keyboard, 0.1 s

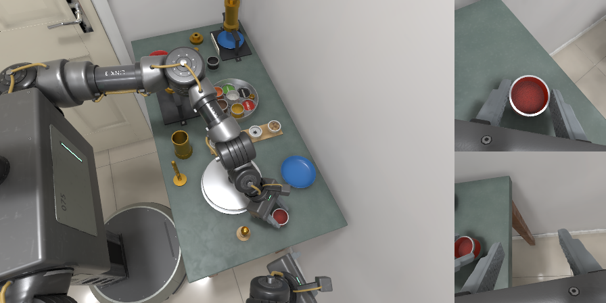R 206 701 27, 58 77 28, 44 0 -90, 70. L 176 787 185, 58 75 -34, -50 0 -86, 49. Base. Camera 1697, 2 89 45, 100 -2 0

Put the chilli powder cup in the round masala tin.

L> r2 x6
